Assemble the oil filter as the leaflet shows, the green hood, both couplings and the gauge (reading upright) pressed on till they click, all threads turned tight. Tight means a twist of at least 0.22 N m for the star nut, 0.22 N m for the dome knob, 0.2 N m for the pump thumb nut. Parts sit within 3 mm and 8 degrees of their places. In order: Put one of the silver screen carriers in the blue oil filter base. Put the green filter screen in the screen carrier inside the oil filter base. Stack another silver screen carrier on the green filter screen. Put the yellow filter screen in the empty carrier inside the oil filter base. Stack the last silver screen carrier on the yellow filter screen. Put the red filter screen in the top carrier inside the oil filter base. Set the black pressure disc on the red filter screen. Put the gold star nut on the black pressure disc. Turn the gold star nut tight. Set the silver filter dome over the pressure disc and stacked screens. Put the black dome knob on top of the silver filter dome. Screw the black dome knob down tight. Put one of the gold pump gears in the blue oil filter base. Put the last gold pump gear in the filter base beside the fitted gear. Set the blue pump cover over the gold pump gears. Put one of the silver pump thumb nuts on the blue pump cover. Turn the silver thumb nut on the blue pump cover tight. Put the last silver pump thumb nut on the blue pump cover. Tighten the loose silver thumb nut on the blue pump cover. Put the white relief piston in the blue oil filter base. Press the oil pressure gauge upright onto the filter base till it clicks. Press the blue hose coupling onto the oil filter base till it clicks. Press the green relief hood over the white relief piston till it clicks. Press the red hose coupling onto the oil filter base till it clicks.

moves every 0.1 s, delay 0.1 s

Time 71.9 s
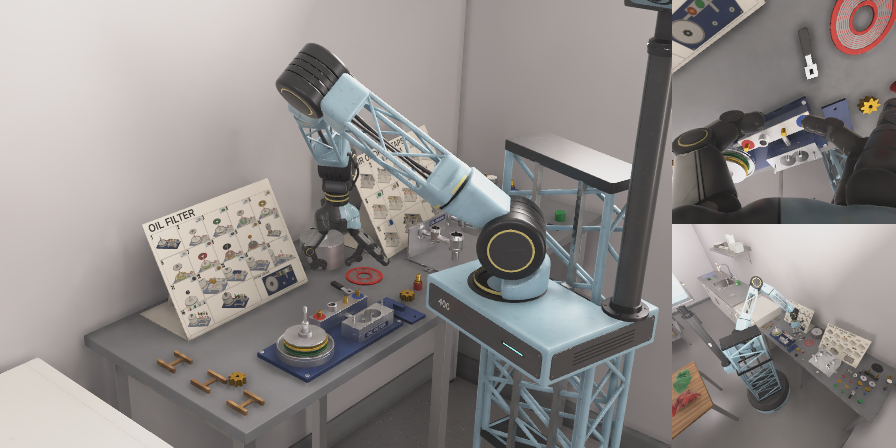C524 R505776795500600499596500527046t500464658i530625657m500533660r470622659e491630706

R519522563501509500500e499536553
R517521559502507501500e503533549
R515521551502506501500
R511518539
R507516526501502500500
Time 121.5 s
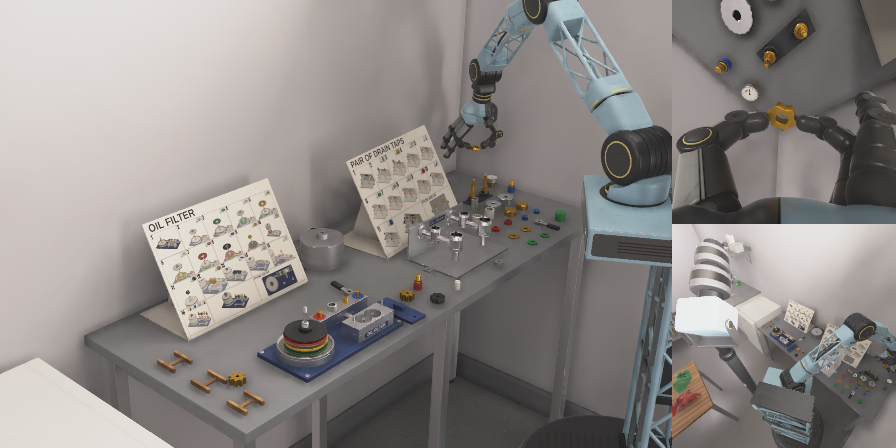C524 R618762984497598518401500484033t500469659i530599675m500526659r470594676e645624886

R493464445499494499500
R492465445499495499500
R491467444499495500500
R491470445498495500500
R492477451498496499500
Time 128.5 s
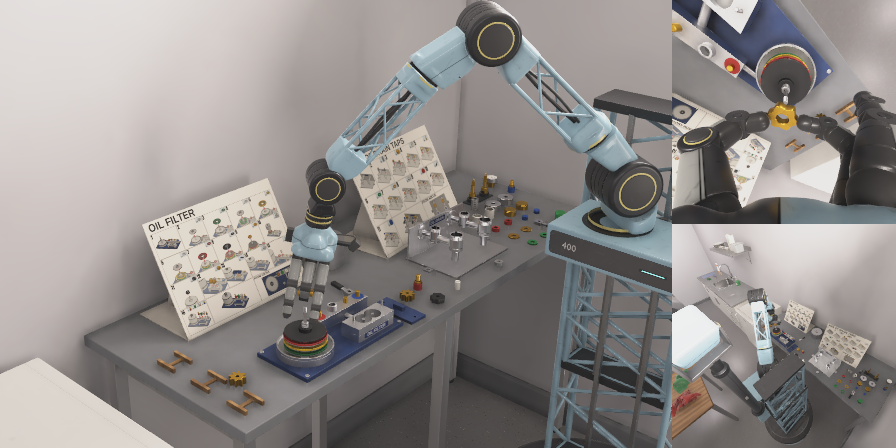C524 R485762729483599502493501400033t500470659i530599675m500526660r470594676e581613737

R500510500
hold
hold
hold
hold
R500501500505500500500
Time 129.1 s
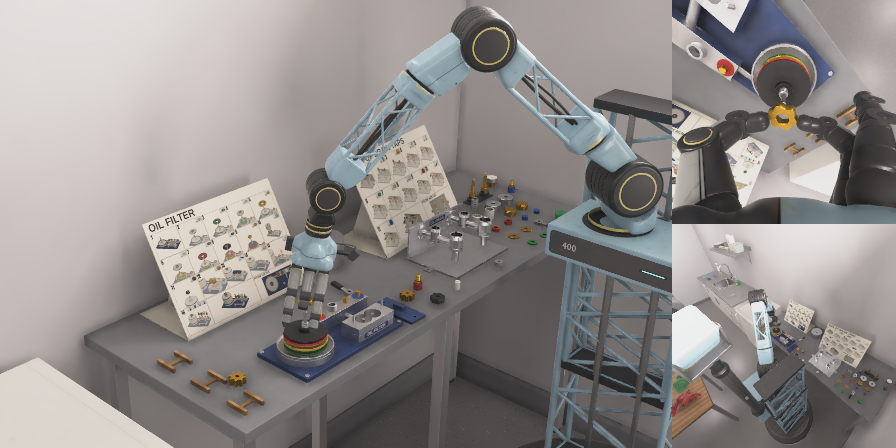C524 R485766729483598502493500400033t500470659i530599675m500526660r470594676e578616736

R501503499510500501500
R501504497512500501500
R501505498511500501500
R500508501508500501500
R500513500
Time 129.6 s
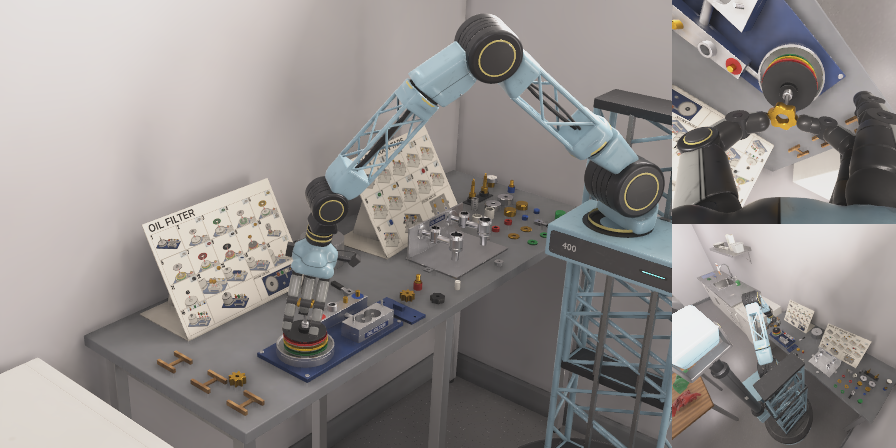C524 R485767729482597515493514401033t500470659i530599675m500526660r470594676e579618724

R500515500
R500515500
R500515500
R500515499
R500514500
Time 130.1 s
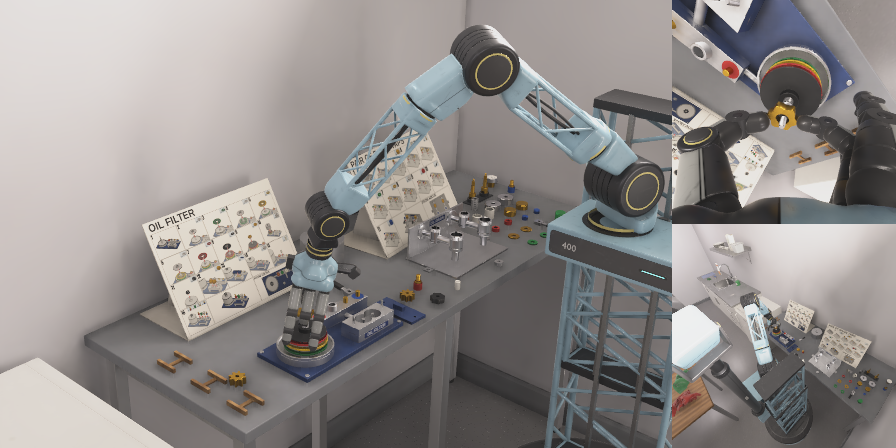C524 R485775729481596518493517402033t500470659i530599675m500526660r470594676e577623719

R500511500
R501506500
Rt500506496m500493499
hold
hold
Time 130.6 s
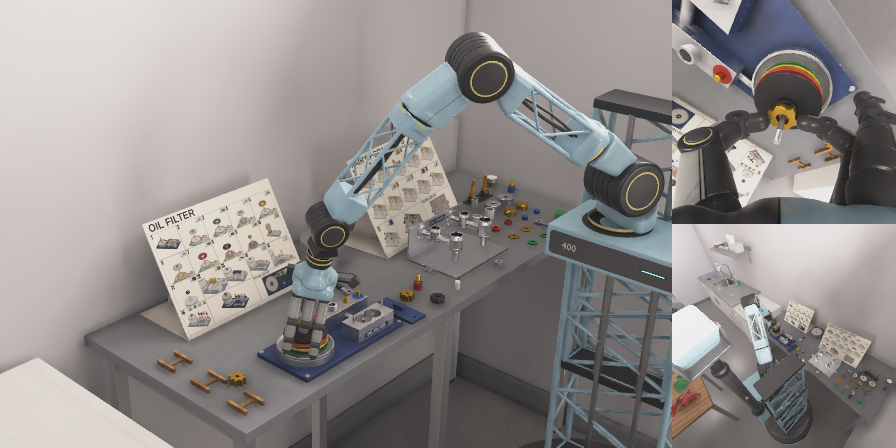C524 R485779729481596518493517402033t500470658i530599675m500526660r470594676e575626718

R500500500t500503499m500496499
Rt500500501m500499499
Rt500499501m500500499
Rt500498500
Rm500501499
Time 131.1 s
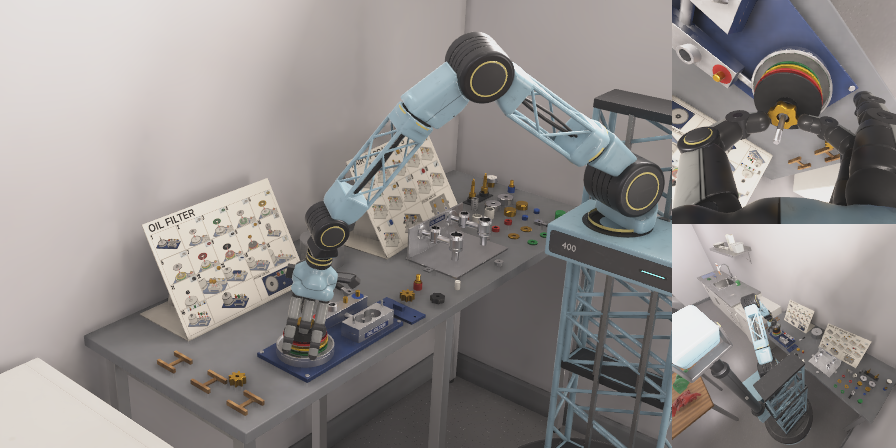C524 R485779729481596518493517402035t500470659i530599675m500528661r470594676e575626718

Rt500498500i500502499r500502499
Rt500495500i500505497m500506500r500506498
Rt500495500i500514491m500507500r500517491
Ri500519487m500505500r500520489
Rr500519488
R500501500499500499500i500513490r500514490
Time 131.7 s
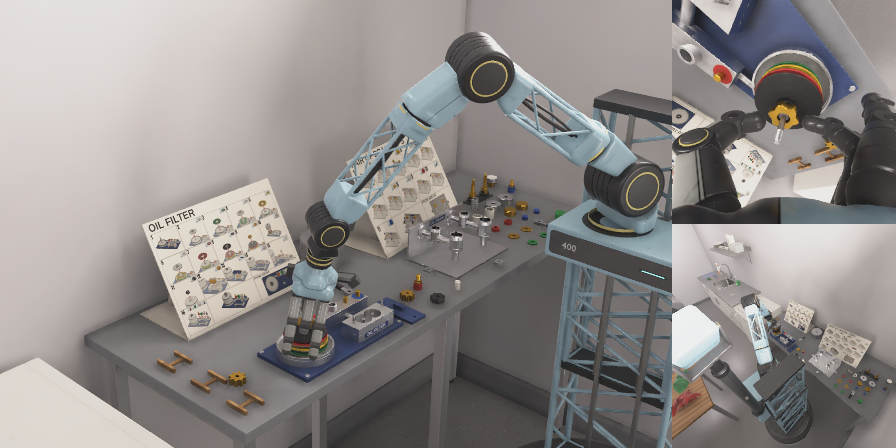C524 R485779729481596518493517402046t500465658i530610668m500534661r470608669e575626719

R500502500497500497500i500508493r500510492
R500503501494500494500i500506495
R500505502491501491500
R500505502490501491500r500502498
R500505501491501491500e486509531
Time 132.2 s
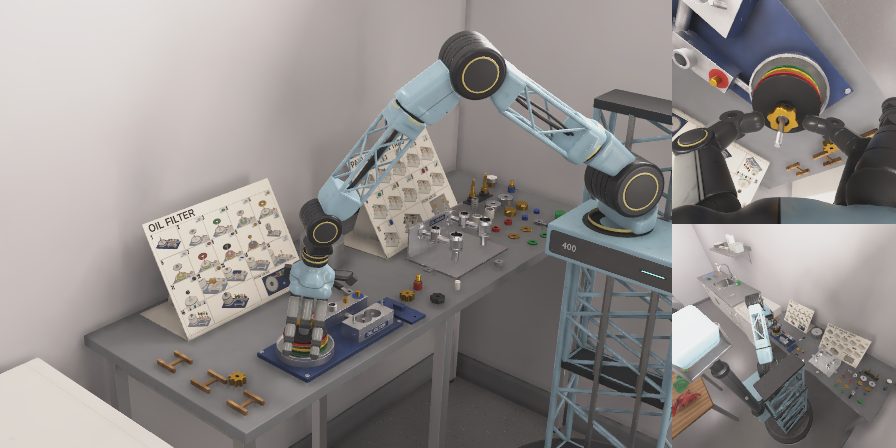C524 R485781729488599512494511401047t500464658i530624657m500534661r470623658e571627727

R500503500492501493500e489508524
R500503500494501495500
R506502504496500497500
R517501509498500498500
R516500510
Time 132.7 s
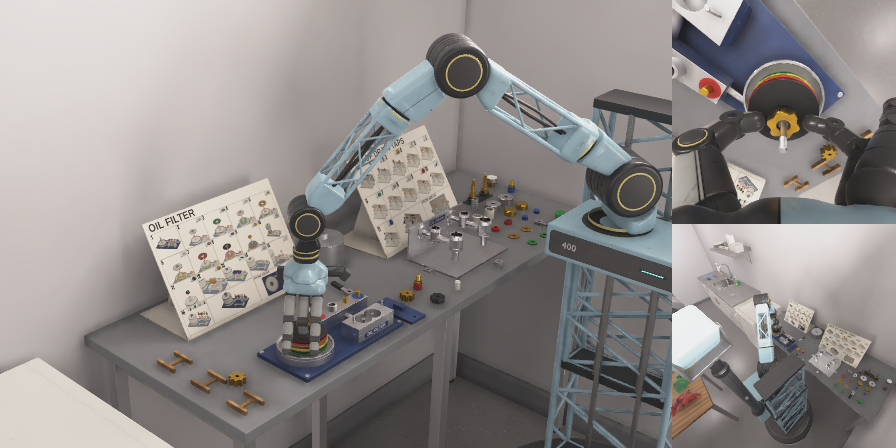C524 R486783730499600500494500400047t500464658i530624657m500534661r470625657e566630738

R501499506
R486500502
R479501502m500498499
R479500507
R481500513m500494498
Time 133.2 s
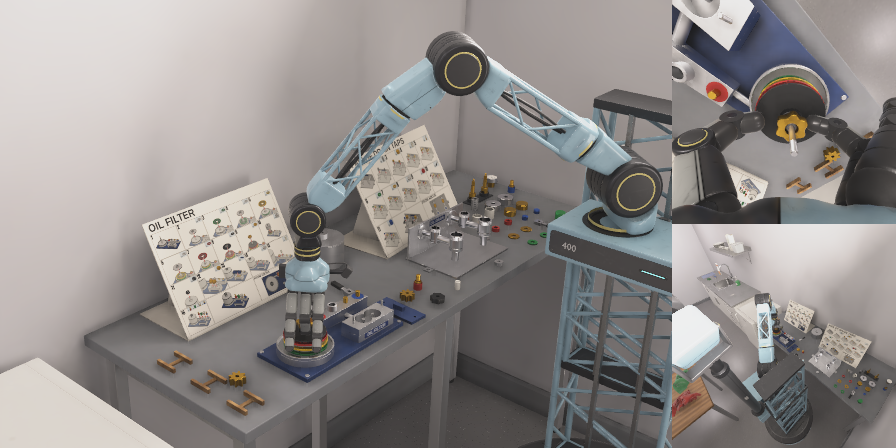C524 R486783732500600500494500400051t500464658i530624657m500538661r470625657e566630741

R485500518m500493498
R490500520m500491497
R495500502t500500499m500490497
R500500470m500490497
R506500457m500494498
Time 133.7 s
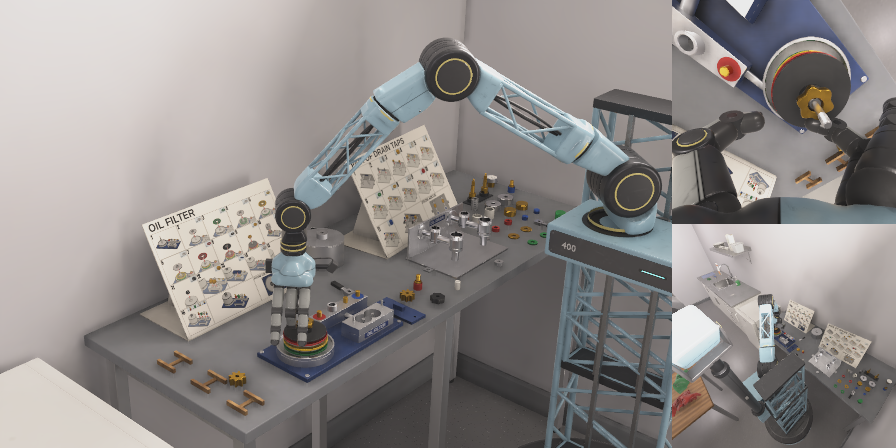C524 R479783738500600499493500400048t500463658i530624657m500535660r470625657e563634744

R513500472m500499500
R518500494m500503501
R523500498m500504502
R523499491t500502500m500504502
R521499485t500503500
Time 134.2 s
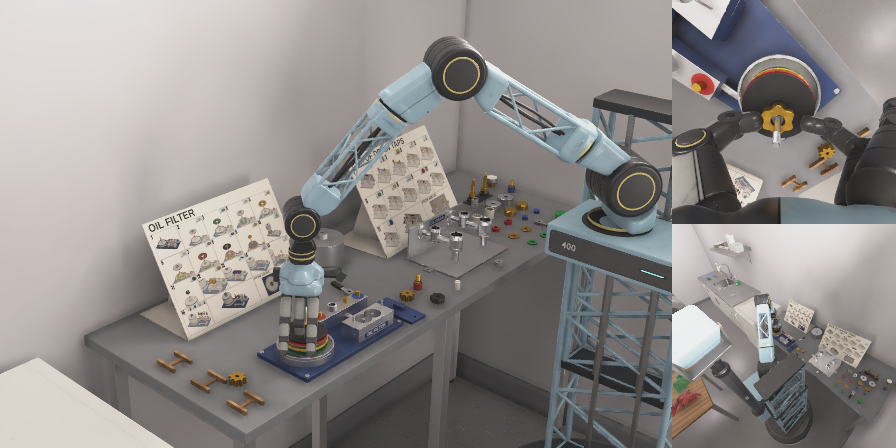C524 R485783727500600500493500400047t500461658i530624657m500532659r470625657e565631738

R515499480t500505499
R510500479t500506499
R504500497t500507498
R498500530t500507498
R491500544
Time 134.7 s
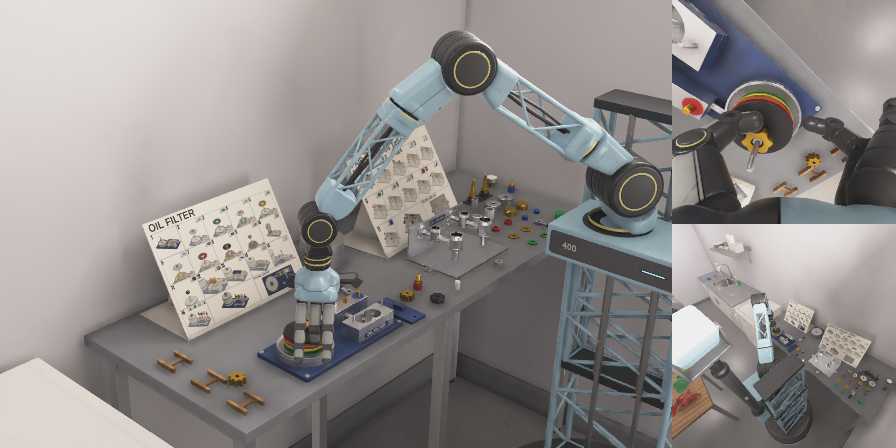C524 R493783721500600500493500400047t500463658i530624657m500534660r470625657e569627735

R486500529t500502500
R482500507t500498501
R479500501t500497501
R479500508
R481500514m500496499
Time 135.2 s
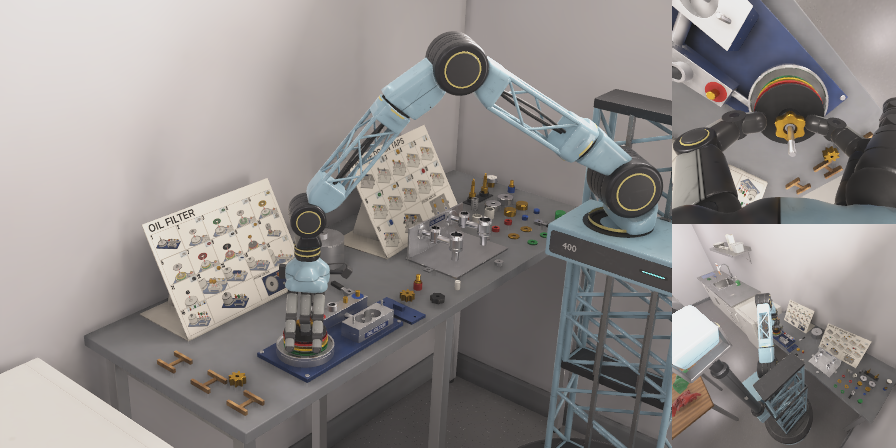C524 R486783731500600499494499400048t500466658i530624657m500537661r470625657e565630741

R485500518m500494498
R490500519m500492498
R495500503m500490497e499503497
R500500471
R506500457m500494498
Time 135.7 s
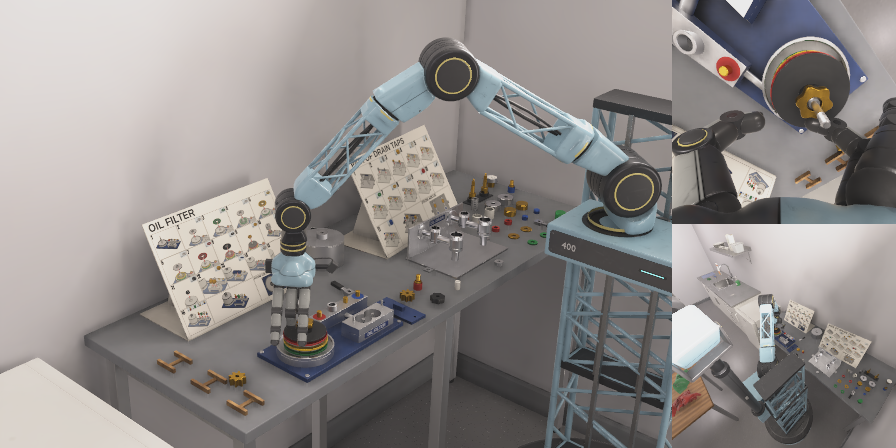C524 R479783738500600499493499400048t500464658i530624657m500535660r470625657e563634744

R513500471m500499500
R519500494m500502501
R524500499m500504501
R523499491
R521500484
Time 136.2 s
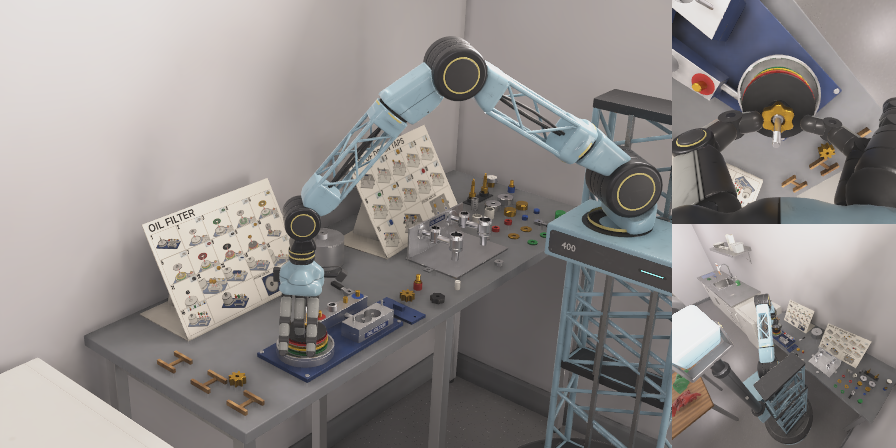C524 R485783728500600500493500400047t500462659i530624657m500532659r470625657e566631738

R515500480t500504499
R511500478t500506498
R504500497t500507498
R498500530t500507498
R491499545t500505498
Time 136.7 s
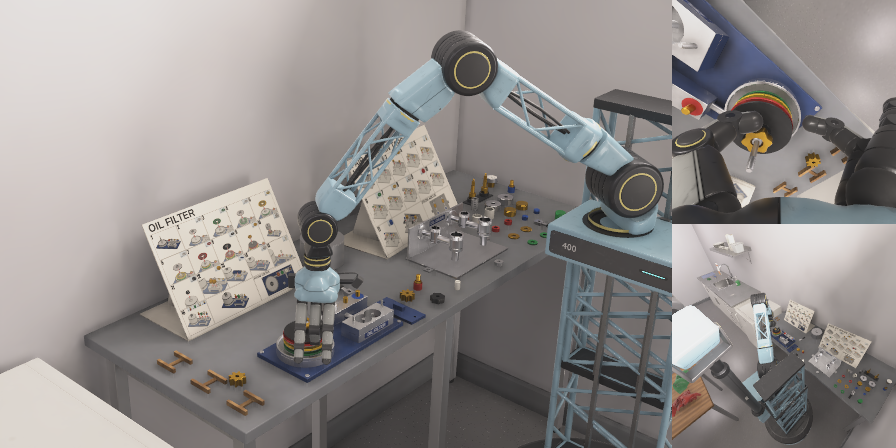C524 R493783721500600500493500400048t500463658i530624657m500534660r470625657e569628734

R486499529t500502499
R482500506t500498501
R479500501m500498500
R479501508t500497501m500497500
R481500514m500496500
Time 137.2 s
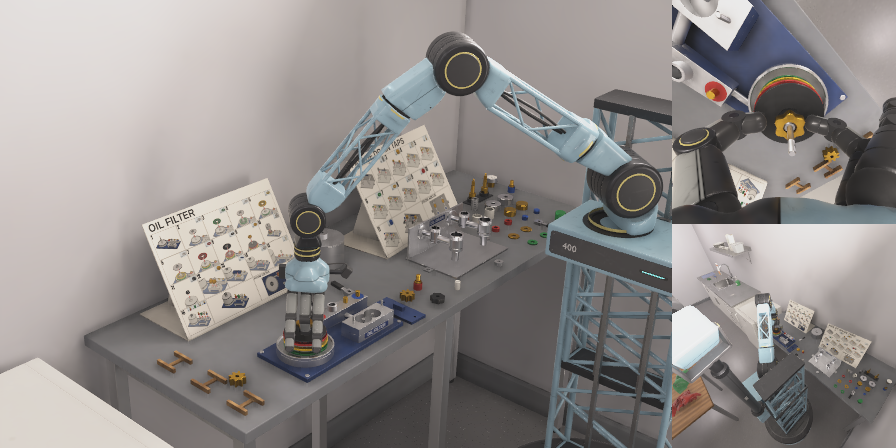C524 R486783731500600500494500400048t500466657i530624657m500537660r470625657e565630741

R486501518m500493499
R491501519
R496500516m500491498
R500500508m500491498
Rm500493498
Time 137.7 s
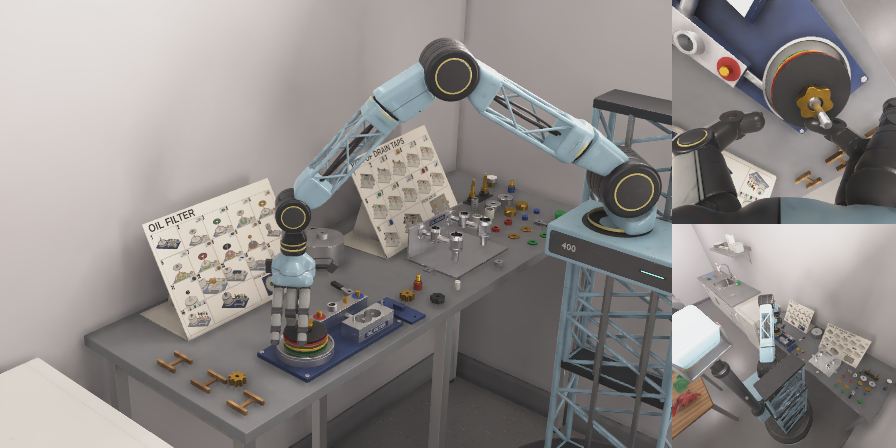C524 R479783739500600499493500400048t500464658i530624657m500536661r470625657e563634745

hold
R501500501m500497499
R501500487m500499499
R502500462
R506500454m500502500
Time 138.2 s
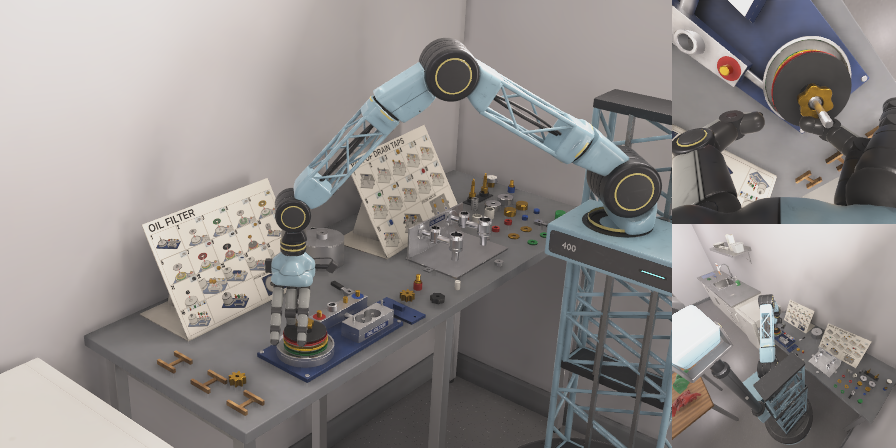C524 R479783736500600499493499400042t500464658i530624657m500529659r470625657e563634745

R514500472m500503501
R519499494m500504501
R524500499m500503501
R523500491
R521500485t500504499e509490488
